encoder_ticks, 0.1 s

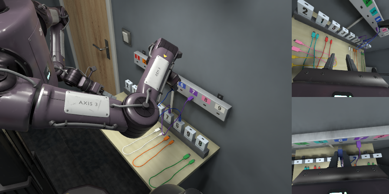R joints 66 4 -69 72 -67 -45 111, 593 108 243, 48 21 -85, 41 -91 0, 15. L joints 36 74 -123 134 62 -33 -92, 318 213 150, 76 -15 -63, 32 -75 57, 36. Torso joints 946. Base. Camera 283 -579 796, 20 75 -63, 97 -25 0
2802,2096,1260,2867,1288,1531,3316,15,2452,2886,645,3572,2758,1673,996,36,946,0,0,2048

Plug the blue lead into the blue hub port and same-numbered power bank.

2789,2089,1236,2833,1351,1544,3266,0,2453,2886,645,3571,2758,1674,997,36,946,0,0,2048
